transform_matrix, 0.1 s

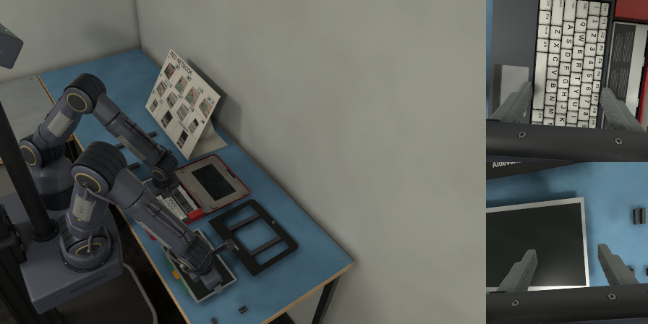R 328 -449 73, 29 11 -95, 1 -99 -11, 76. L 350 -58 41, -1 32 -95, 100 2 0, 85. Base. Camera -8 -1016 1160, 44 58 -68, 83 -56 5
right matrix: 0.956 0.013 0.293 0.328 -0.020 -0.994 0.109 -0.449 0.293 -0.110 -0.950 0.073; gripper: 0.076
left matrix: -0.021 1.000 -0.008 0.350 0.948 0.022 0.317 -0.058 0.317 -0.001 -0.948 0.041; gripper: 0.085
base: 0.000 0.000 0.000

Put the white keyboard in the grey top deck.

left matrix: -0.022 1.000 -0.009 0.350 0.949 0.024 0.314 -0.058 0.314 -0.001 -0.949 0.040; gripper: 0.100
